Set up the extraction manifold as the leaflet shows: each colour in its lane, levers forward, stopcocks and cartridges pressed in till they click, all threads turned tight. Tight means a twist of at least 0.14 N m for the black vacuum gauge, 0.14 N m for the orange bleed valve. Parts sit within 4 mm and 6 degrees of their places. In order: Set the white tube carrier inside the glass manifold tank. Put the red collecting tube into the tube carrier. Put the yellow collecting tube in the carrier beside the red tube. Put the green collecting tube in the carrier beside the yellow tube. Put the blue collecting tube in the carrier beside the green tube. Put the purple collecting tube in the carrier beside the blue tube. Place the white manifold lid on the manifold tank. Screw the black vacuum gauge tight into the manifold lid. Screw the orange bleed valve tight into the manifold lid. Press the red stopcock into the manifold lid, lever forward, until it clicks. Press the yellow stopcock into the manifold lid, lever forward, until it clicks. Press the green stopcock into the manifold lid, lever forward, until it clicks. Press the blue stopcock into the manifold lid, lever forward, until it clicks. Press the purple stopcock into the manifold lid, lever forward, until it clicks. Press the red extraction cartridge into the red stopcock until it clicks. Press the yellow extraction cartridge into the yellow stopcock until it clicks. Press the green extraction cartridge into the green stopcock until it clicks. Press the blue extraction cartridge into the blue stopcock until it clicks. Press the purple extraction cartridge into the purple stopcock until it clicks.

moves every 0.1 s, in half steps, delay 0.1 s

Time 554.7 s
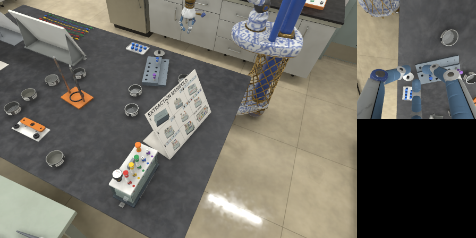C551 R517710604500600500427500431027t500478646i518511646m481511646e583652652

B545501517
B545501516
B543502516
B542502516
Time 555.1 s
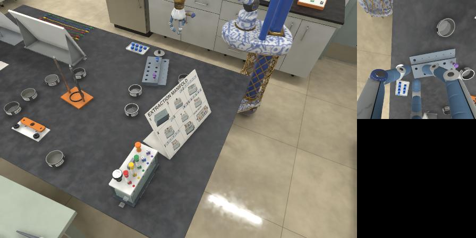C551 R502710600500600500431500428027t500478646i518511646m481511646e566652651

B540501515
B538500514
B535501513
B532501512
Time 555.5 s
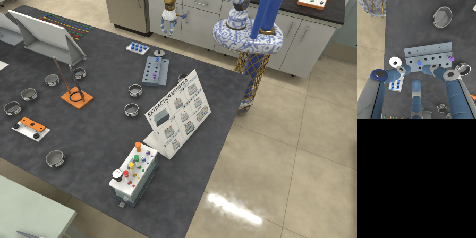C551 R489710596500600500434500425027t500478646i518511646m481511646e551652649

B529501511
B525500509
B521500507
B517500506
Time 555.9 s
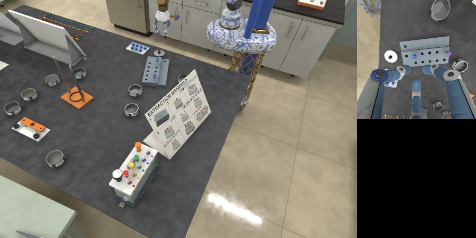C551 R480710593500600500436500423027t500478646i518511646m481511646e540652648

B513501505
B508501504
hold
hold
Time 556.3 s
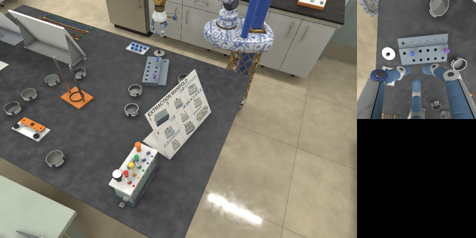C551 R477711591500600500437500422027t500478646i518511646m481511646e537652647

hold
hold
R496518503500498500500
R493540508
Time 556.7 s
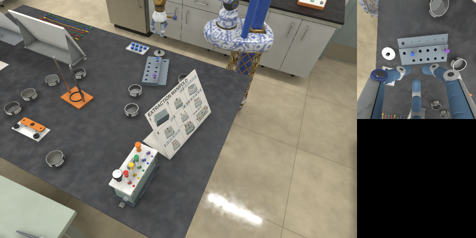C551 R477712592500600500437500422027t500478646i518511646m481511646e537652647

R486566513500496500500
R483584516500494500500
R481594516500494500500
R483598516500494500500
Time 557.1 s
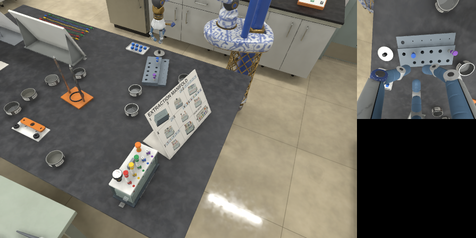C551 R474729595500600501440501420027t500478646i518511646m481511646e533656650

R483596516498494500500
R485590515498494500500
R490572510
R495552505500498502500
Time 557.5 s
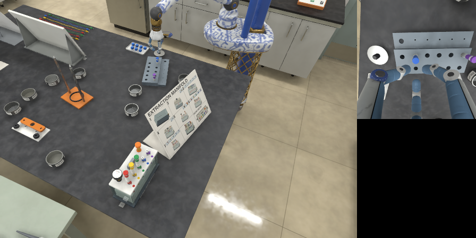C551 R471748597501600500443501418027t500478646i518511646m481511646e529663650

R496526503
R500508502
hold
R500498500
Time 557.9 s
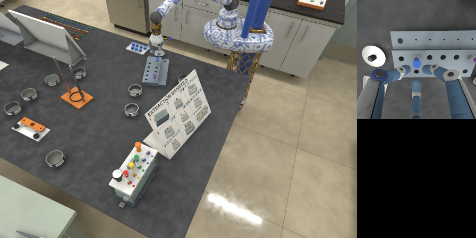C551 R471752598500600500444500417027t500478646i518511646m481511646e528664650

R500502500
R502516500
R502532502
R502538502
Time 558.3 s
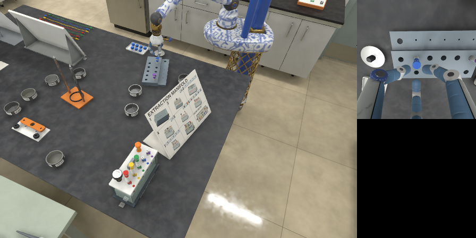C551 R471755598500600500444500417027t500478646i518511646m481511646e528665650

R500536500
R500528500
R500518500
R500508502
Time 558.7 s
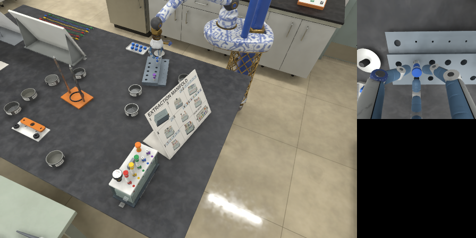C551 R471761598500600500444500417027t500478646i518511646m481511646e527668650

hold
hold
Rt500502500i498499500m502499500
Rt500504500i496498500m503498500
Rt500504500m503498500
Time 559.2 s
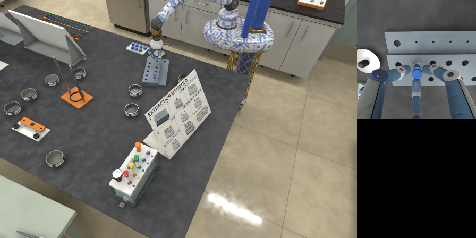C551 R471762598500600500444500417024t500480646i517510646m482510646e527668650

Rt500504500i496498500m504498500
Rt500504500i496498500m504498500
Rt500504500i496497500
Rt500503499i495497498m504498498
Rt500509495i487492492m513493493
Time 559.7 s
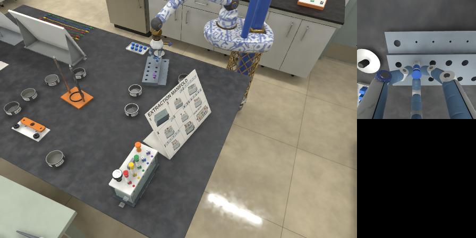C551 R471762598500600500444500417017t500484647i514508647m485509647e527668650

Rt500515491i480488486m520489487
Rt500516491i480488486m520488487
hold
hold
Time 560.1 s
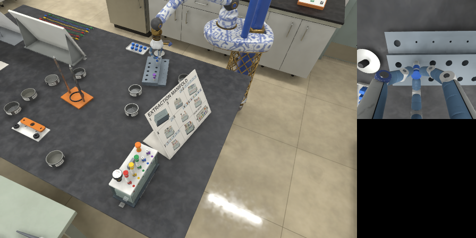C551 R471762598500600500444500417015t500485646i512508646m486508646e527668650

R500488500i482489488
R498474500
R498458500
R498446500
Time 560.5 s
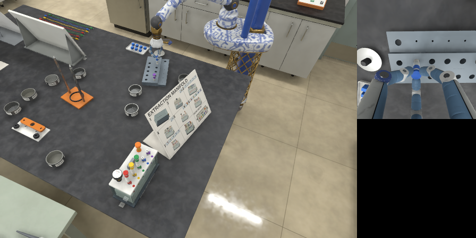C551 R471757598500600500444500417015t500485646i512508646m486508646e528666650

R500426502
R502410502
R507402503
R511400506500504500500e517460513
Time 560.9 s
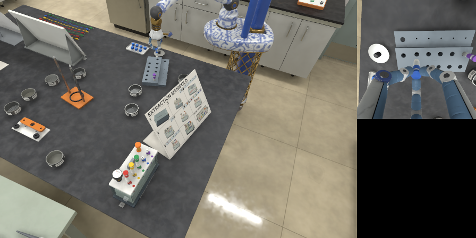C551 R471739598500600500444500417015t500485646i512508646m486508646e531658652

R521402512500508498500
R532404518500510498500
R541408520502512500500
R543416520502514500500
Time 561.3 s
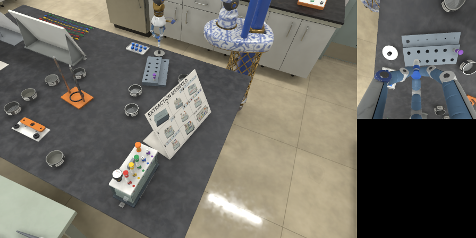C551 R477718602499600500438499422015t500485646i512508646m486508646e538645657

R536432517500512498500
R525452513500508498500
R514476507
hold
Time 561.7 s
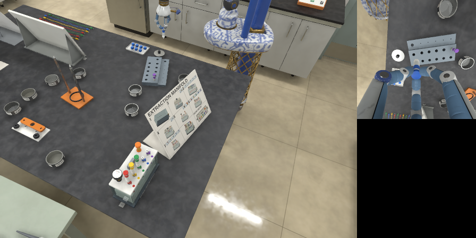C551 R483707604500600500433500426015t500485646i512508646m486508646e543638660

R500500500
hold
Ri482488488
B495500500
B486501500
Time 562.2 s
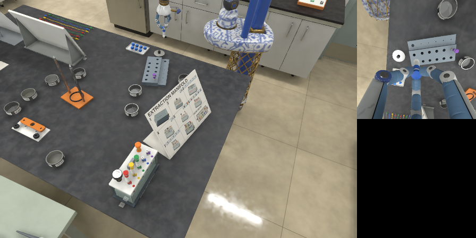C551 R483707604500600500433500426015t500485646i512508646m486508646e544638659

B476502499
B467503498
B458504498
B450505498
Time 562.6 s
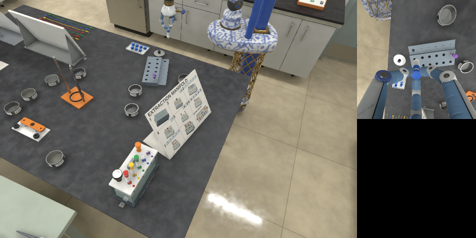C551 R494707603500600500433500426015t500485646i512508646m486508646e557639658

B444506498
B439506498
B434506497
B431506497
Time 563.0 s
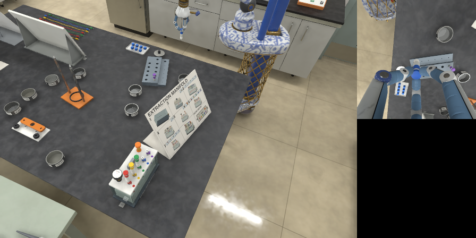C551 R518707599500600500432500426015t500485646i512508646m486508646e583639654

B431506497
R500500500500502500500 B432507497
B434507497
B438506498
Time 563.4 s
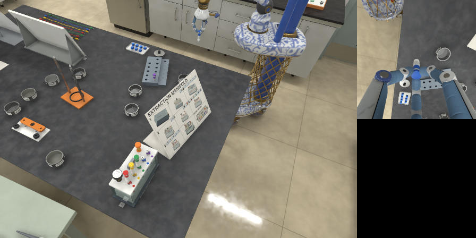C551 R547707596500600500431500427015t500485646i512508646m486508646e612638649

B443505498
B449504498
B457504498
Ri483487488 B466503499
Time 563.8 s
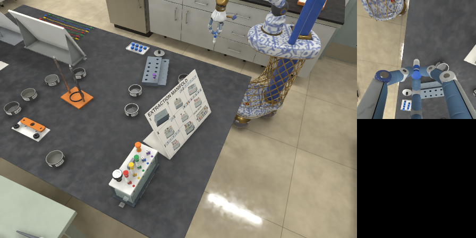C551 R570707592500600500431500428015t500485646i512508646m486508646e634638645

B475502499
B485501499
hold
B499503500
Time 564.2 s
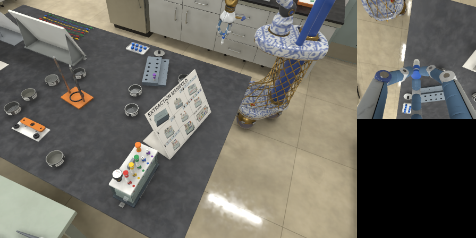C551 R579707591500600500430500428015t500485646i513507646m486508646e641638644

B498506500
B497508500
B496511500
B495514500
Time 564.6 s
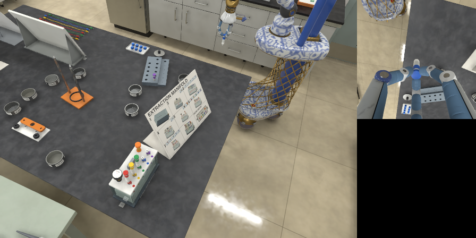C551 R580707588500600500430500428015t500485646i513507646m486508646e642638641

B494518500
B493521500
B492523500
B491526500
